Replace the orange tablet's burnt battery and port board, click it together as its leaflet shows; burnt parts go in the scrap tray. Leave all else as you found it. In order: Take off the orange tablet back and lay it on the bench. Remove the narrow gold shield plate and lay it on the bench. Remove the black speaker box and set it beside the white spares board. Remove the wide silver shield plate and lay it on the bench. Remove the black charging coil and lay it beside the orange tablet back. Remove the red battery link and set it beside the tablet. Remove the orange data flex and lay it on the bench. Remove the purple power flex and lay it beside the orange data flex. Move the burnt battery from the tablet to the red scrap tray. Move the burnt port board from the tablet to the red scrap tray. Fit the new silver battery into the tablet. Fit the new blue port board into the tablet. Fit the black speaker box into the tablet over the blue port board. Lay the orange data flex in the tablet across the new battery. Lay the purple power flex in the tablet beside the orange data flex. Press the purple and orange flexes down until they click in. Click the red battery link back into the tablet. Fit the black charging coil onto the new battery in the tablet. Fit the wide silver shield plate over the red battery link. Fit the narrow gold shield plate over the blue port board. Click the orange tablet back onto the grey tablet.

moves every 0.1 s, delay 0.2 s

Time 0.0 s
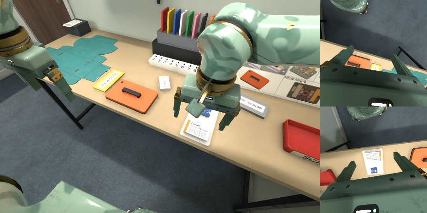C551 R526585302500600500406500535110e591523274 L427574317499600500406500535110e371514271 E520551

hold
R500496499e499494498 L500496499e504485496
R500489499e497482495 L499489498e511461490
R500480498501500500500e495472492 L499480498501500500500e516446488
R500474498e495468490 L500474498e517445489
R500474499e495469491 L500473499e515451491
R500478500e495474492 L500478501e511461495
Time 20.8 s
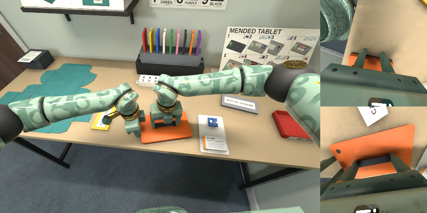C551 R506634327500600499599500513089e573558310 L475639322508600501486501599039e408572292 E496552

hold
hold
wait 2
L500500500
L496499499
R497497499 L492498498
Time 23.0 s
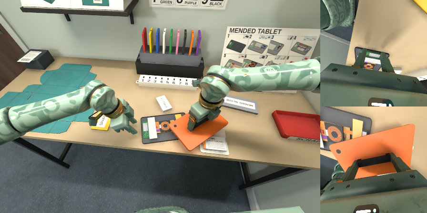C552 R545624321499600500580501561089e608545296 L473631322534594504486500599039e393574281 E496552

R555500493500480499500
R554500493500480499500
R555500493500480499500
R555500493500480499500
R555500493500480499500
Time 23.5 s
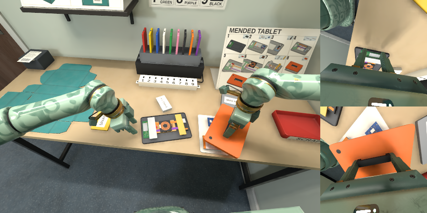C552 R574624317499600500551501586089e626543275 L473631322534594504486500599039e393574282 E496552

R555501493500480499500
R553506494500480499500
R547513494499481499500
R531521496499488499500
R514525498
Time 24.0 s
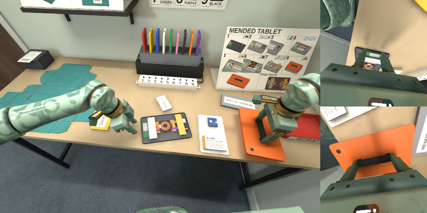C551 R601627314499600500516500599089e634544256 L473631322534594504486500599039e393574282 E496552

R503520500
R500513500
R500506499501500500500
hold
hold
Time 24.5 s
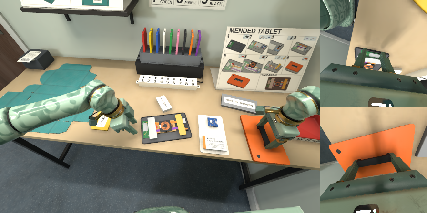C551 R605636313500600499512501599089e634546258 L473631322534594504486500599039e393574282 E496552

hold
hold
R500501500
R500500500501500500521
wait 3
R500497500 L502499500501500500482
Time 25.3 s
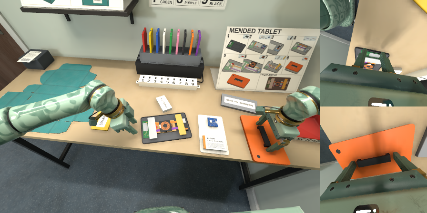C552 R605636313500600499512501599110e634546258 L473631322534594504486500599039e393574282 E496552

R499488500 L511499501501500497500
R497479500500502500500 L523500502501500493500
R487480502500513500500 L537500504501500489500
R475487505500526500500 L546498506502500486500
R467494507500533500500 L550498507503500484500
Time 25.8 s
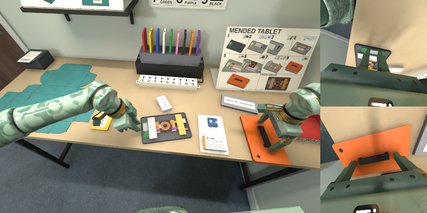C551 R604630313500600500516500599110e634545256 L480631323541591506486500599021e398578283 E496552

R463499506500536500500 L548498507503499485500
R462500506500537500500 L539498505502499488500
R462499506501538500500 L528498503502500491500
R462499506501538501500 L514499502501500495500
R462500506501537501500
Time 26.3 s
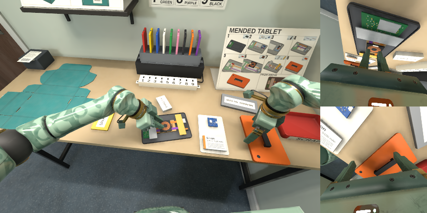C552 R586628317500600499572500570110e629546269 L503630326561579508486500599021e409588283 E496552

R462500507500537501500e482503528
R462499507500538501500
R463499506500538500500
R462500505500537500500
R462500506501537501500
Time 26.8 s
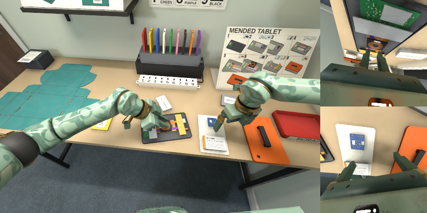C552 R566628321500600499600500506110e619549284 L505630326564577509486500599021e410589283 E496552

R462499507501537501500
R463499506500537500500
R462500506500538500500
R462500506500538501500e472510519
R462499506500537501500
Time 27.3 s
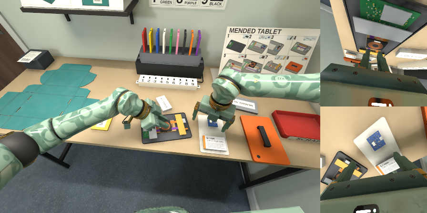C552 R546628325500600499580499441110e606555296 L505630326563577509486500599021e410589283 E496552

R463499506500537500500
R465500505500536500500
R472503504501528501500
R482506503501518501500
R492504501500508500500
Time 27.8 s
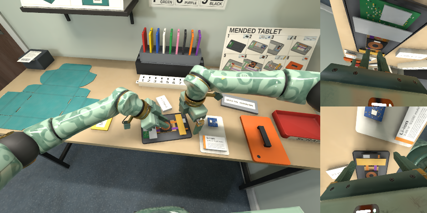C552 R526628328500600499525499403110e591561304 L505630326563577509486500599021e410589283 E496552

R497501500500502500500
hold
hold
hold
R500507501 L501506500500500499500e500500500
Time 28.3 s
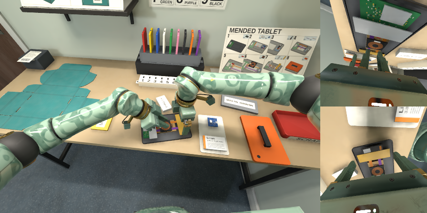C552 R523630329500600500514500401110e588563304 L505630326564577509486500599021e410589283 E496552

R500515501501501500500 L501512501500501499500
R500515501 L500512501
R500511500 L500509500
R500506499 L499508499
L499510499
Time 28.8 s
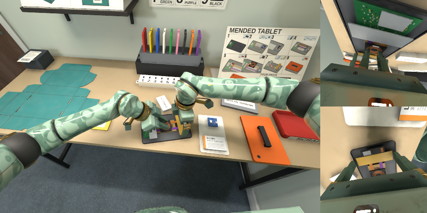C551 R523636330500600500513500401110e588566304 L506634327565576508487500599021e411590283 E496552

L499511499
R500500501500500500460
R500500501500500500460
R500499501500500500460
R500499501500500500490
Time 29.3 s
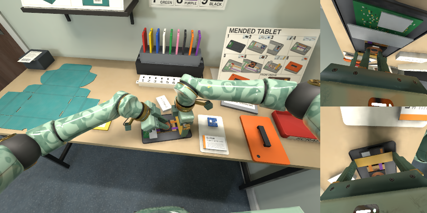C551 R523636330500600500513500401103e588567304 L506634327566575509487500599021e411590282 E496552

R500499501500500500490
R500499501500500500490
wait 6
R499499502
hold
R499498502
hold
R500500502
hold
R500499502
R500497502
R500495502
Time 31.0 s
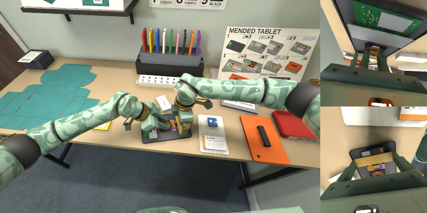C551 R522636330500600500513500401103e587566304 L506634327566575509487500599021e410590282 E496552

R500495501
R500493500
R500491500
R500490500
R500490500
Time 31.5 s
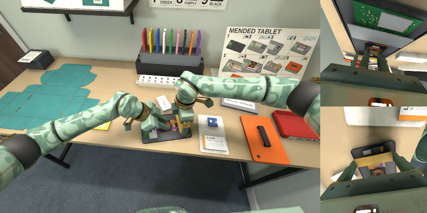C551 R522633330500600501513501401103e588565304 L506634327566575509487500599021e410590282 E496552

R500494501
hold
hold
hold
hold
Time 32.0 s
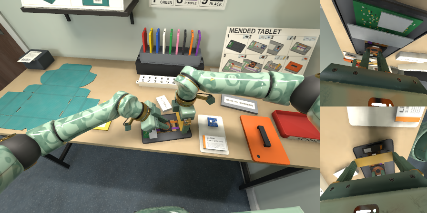C551 R522630330500600500513500401103e588563305 L506634327566575509487500599021e410590282 E496552

hold
R500501500
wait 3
R508497508
R518494516
R529495526
R536499532
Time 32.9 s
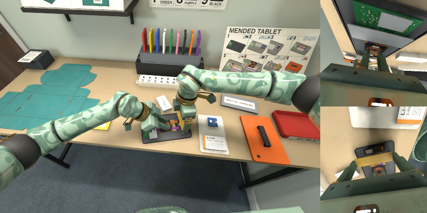C551 R526628333500600501513501401103e590562304 L506634327566575509487500599021e411590282 E496552

R540500536
R540500536
R540500536
R540501536500499499500
R539506535
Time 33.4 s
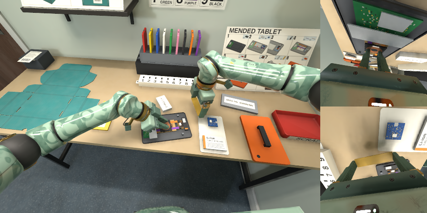C551 R547628351499600500513500401103e597559302 L506634327566575509487500599021e410590282 E496552

R535513531
R523522521
R510526510
R502522503
R499514500
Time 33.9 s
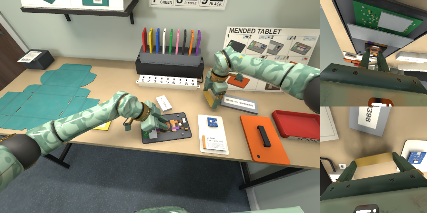C551 R562634364500600500514500401103e594560303 L506634327566575509487500599021e410590282 E496552

R499507500
hold
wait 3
R499501500
R499500500
R499499500
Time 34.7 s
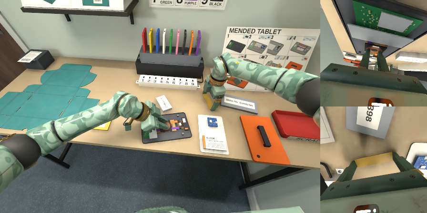C551 R562639364500600500514500401103e592564303 L506634327566575509487500599021e410590282 E496552

R500499500500500500510
hold
hold
hold
R500499501
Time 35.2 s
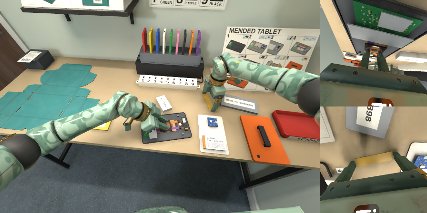C551 R562638364500600500514500401110e592563303 L506634327566575509487500599021e410590282 E496552

R500491501
R498481499500500500466
R490476491
R481477481
R473486473
R469495469
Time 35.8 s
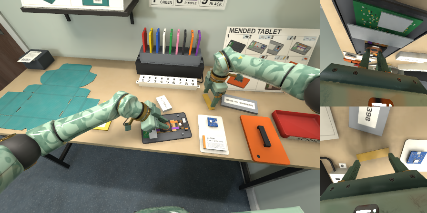C551 R559630361500600501514501401076e596558302 L506634327566575509487500599021e410590282 E496552

R466500467
R466501466499501501500
R466501466
R466501467
R468502469
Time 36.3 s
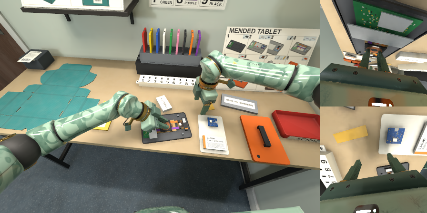C551 R542628344500600501513501401076e597560301 L506634327566575509487500599021e410590282 E496552

R472504472
R482509482
R492513493
R498510499
hold
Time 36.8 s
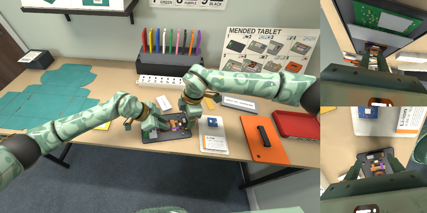C551 R528630331500600500513500401076e592564303 L506634327566575509487500599021e411590282 E496552

hold
hold
hold
R500506500
R500512500
R500513501
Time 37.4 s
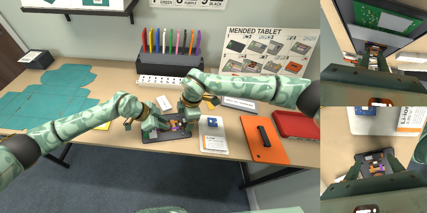C551 R528632330500600500513500401076e592564303 L506634327566575509487500599021e410590282 E496552

R501510501
hold
hold
hold
R500500501500500500460
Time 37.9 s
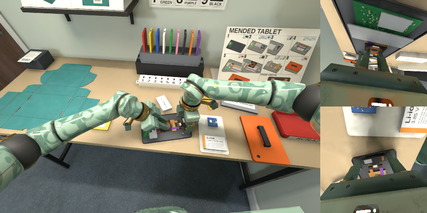C551 R528637330500600500513500401076e592567302 L506634327566575509487500599021e410590282 E496552

R500501501500500500460
R500501501500500500460
R500501501500500500490
R500501501500500500490
R500501501500500500490
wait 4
R500499501
R500498501
R500495501
R500493501
R500493500
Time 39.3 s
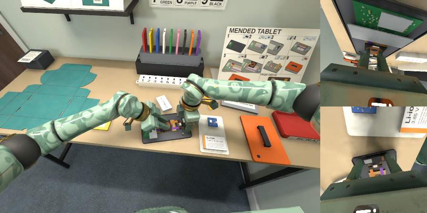C551 R528636330500600500513500401065e592566302 L506634327566575509487500599021e410590282 E496552

R500492500
R500490500e501491502
R500490500
R499494501
hold
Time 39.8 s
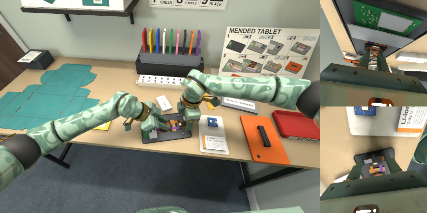C551 R528632330500600500513500401065e592563303 L506634327566575509487500599021e411590282 E496552

R500500501
hold
R502499500
R509495496500501500500
R518491492500503500500
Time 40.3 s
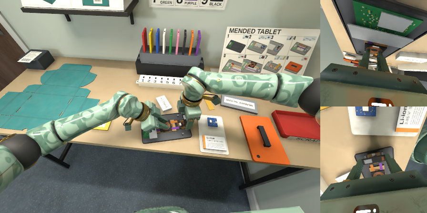C551 R528631330500600500513500401065e593563303 L506634327566575509487500599021e411590282 E496552

R532493486500505500500
R544498480500507500500 L500510499
R550501477499508500500 L500505499500500501500
R551501476499507500500 L500498500500500500500
R551500476499507499500 L495492499
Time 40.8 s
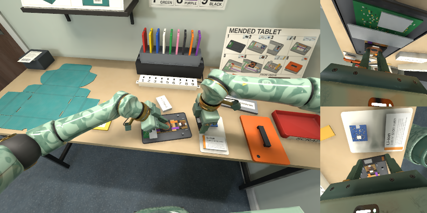C551 R546628321499600501503501400065e610560291 L506634327566575509487500599021e410590282 E496552

R550501475499508499500 L487487498500500500540
R549506475500508500500 L473490495500500501540
R545512478500507500500 L461497493500500501521
R530520485 L456502493500500501500
R514526493499502499500 L458506494500500501500
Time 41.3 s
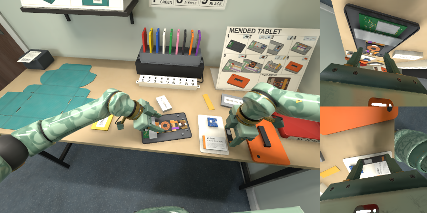C551 R572630308499600501489501401065e628556268 L495630325565575509487500599063e401587278 E496552

R505523498 L473513496
R501514499 L489518498499500501500
R500506499 L498515499
L500510500
L500509500
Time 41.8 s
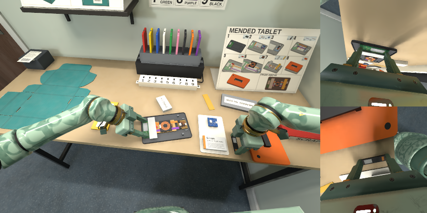C551 R576639307500600500487500401065e629558267 L483636323564576508487500599064e394588272 E496552

L500511500
L500512500
hold
hold
hold
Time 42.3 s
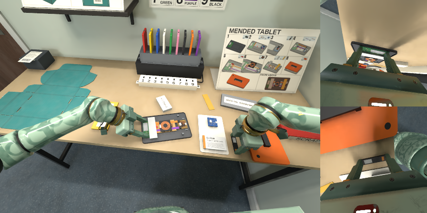C551 R576639307500600500487500401065e629558267 L483636324565575508487500599064e394588273 E496552

hold
R500502499
R500501499
R500500500
R500500500500500500511
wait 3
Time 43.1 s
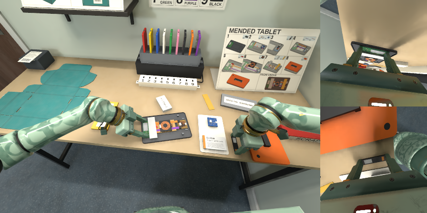C551 R576639307500600500487500401076e629558267 L483636324565575508487500599064e394588272 E496552

R499499501
R499489501e502493500
R497479502500499500534e502489501
R484476504500498500500
R469478507500498500500
R458487510499497500500
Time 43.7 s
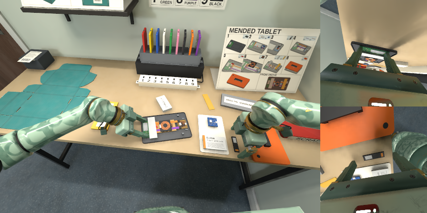C551 R574633307500600501488501401110e630555267 L483635324565575508487500599064e393588272 E496552

R452496512499496500500
R450500512500495500500
R450500511500496500500
R450500511500496500500
R450500512500496501500e460506532
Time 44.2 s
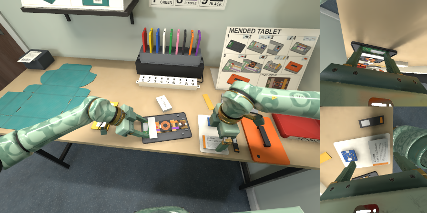C551 R551628312500600500495500400110e618559284 L483635324565575508487500599064e394588272 E496552

R450500511500495501500
R451500511500495500500
R451500511500496500500
R450500511500496501500
R450500511501495501500
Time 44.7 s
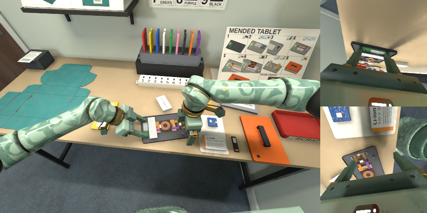C551 R524628318501600500503500400110e595563301 L483636324565575508487500599064e394588272 E496552

R451500511501495501500
R453500511500496501500
R458501510500497500500
R471507507500498500500
R485511505501498501500
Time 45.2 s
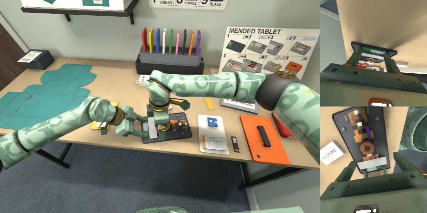C551 R498628324500600500511500401110e570565309 L483636324565575508487500599064e394588272 E496552

R496509503
hold
hold
hold
hold
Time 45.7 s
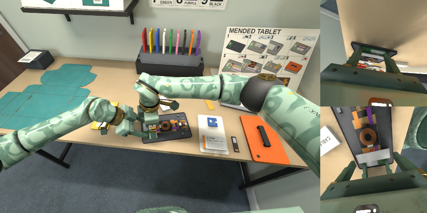C551 R492631326500600501514501401110e561567310 L483636324565575508487500599064e394588272 E496552

R500507502499500500500
R501513503
R501513502
R501510502
R500506501
hold
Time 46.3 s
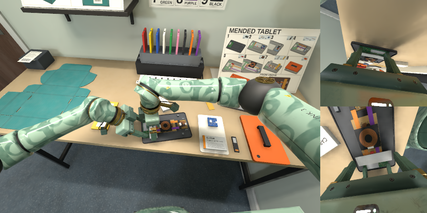C551 R492635326500600500514500401110e561569309 L483636324565575508487500599064e394588272 E496552

hold
R500500501500501500460
R500501501500501500460
R500501501500500500460
R500501501500500500490
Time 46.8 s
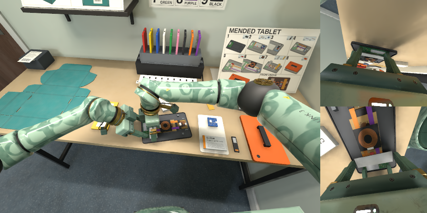C551 R492637326500600500513500401103e560570308 L483636324565575508487500599064e394588272 E496552

R500501501500500500490
R500501501500500500490
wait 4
R500499501
R500498501
R500495501
R500493501
R500494501
R500492501
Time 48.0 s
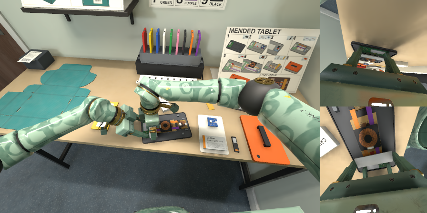C551 R492635326500600500513500401103e561569309 L483636324565575508487500599064e394588272 E496552

R500490501
R500490501
R500494501
hold
hold
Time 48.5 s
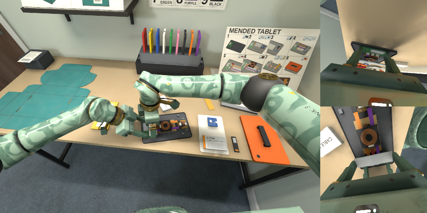C551 R492630326500600500513500401103e561566310 L483636324565575508487500599064e394588272 E496552

R508497508500493500500
R517494517500486500500
R527495528499479500500
R535499535500472499500 L500511500
R538500539500469500500 L500506500500500501500
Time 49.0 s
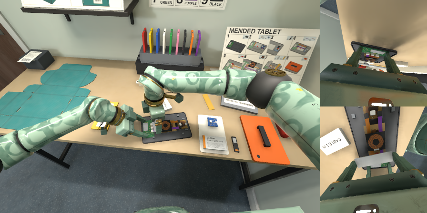C551 R499628333500600500532500405103e566562310 L483636324565575508487500599064e394588272 E496552

R539501540500469500500 L500499500500500500500
R538500539500469500500 L501492500
R538500537501468500500 L503486500
R539499538501468500500 L508490501501500501500
R539501538501468499500 L513500503500500502500
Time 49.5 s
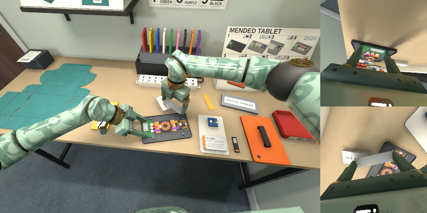C552 R520628353499600499579500439103e575556310 L484632323566575508487501599063e393587272 E496552

R537505537501468499500 L510509503
R533511533500470500500 L505512501
R521519520500481500500 L501511499
R509525509 L500509499
R503523502 L499509499
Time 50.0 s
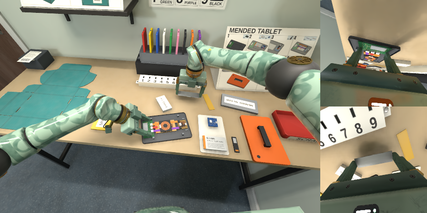C552 R538633370499600499599500486103e571557310 L487635324564576508487500599063e397589274 E496552

R500515500 L499512499
R499507500500499500500
hold
R499503500500500500500
hold
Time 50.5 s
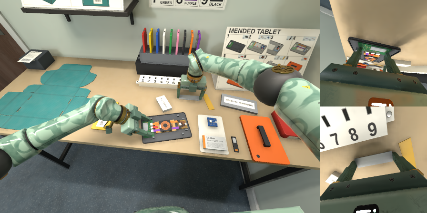C551 R539639372500600500599500487103e568562311 L487636325566575508487500599063e397589275 E496552

hold
R499502500
R499501500
hold
R499500501500500500510
hold
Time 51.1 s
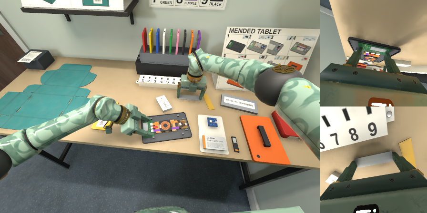C551 R539639371500600500599500487103e568562310 L487636325566575508487500599063e397589274 E496552

hold
hold
R500499500
R500489500
R499478498500501500460
R491475489500510500460
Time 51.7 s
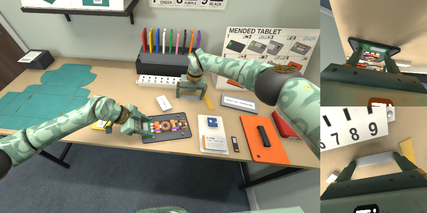C551 R538638371500600500599500487110e569560310 L487636325566575508487500599063e397589274 E496552

R484479478499520500477
R476488469499529500500
R471496462500534500500
R469500458500536500500
R470501458499537500500
